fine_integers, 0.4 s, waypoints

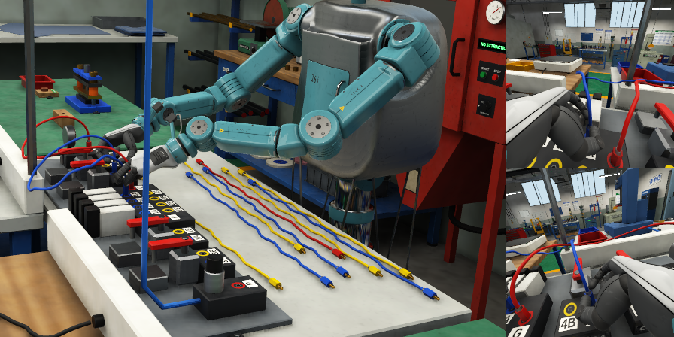R 627 -188 77, 32 70 -64, 91 -41 0, 9, tips 19 29 107, 18 62 107, 6 45 63. L 654 -21 82, 37 -58 -72, -86 -50 -4, 8, tips 20 -30 107, 19 -61 107, 6 -45 63. Base. Camera 1203 1636 633, -46 -85 -28, -89 46 6
62695,-18781,7715,-20939,-13490,-9850,903,1896,2945,10655,1789,6193,10742,646,4503,6323,65419,-2136,8208,22776,-13319,9374,768,1992,-3048,10723,1933,-6112,10731,628,-4520,6312,0,0,0

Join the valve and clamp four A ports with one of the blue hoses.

62603,-18959,8515,-22318,-14284,-8193,860,1791,3013,10656,1722,6341,10704,647,4336,7157,65242,-2045,8408,23184,-13411,8462,920,1797,-3029,10645,1811,-6381,10725,628,-4413,7326,-16,-19,3
